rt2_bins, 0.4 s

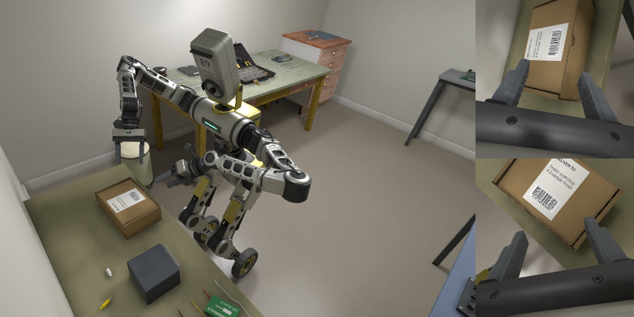R 448 -78 168, 37 44 -82, 76 -65 0, 70. L 407 79 143, 60 -59 -54, -67 0 -74, 60. Base. Camera 816 751 843, -61 -51 -60, -68 72 8

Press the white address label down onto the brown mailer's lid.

1 128 128 128 128 128 128 94 128 128 128 128 128 128 116 128 128 128
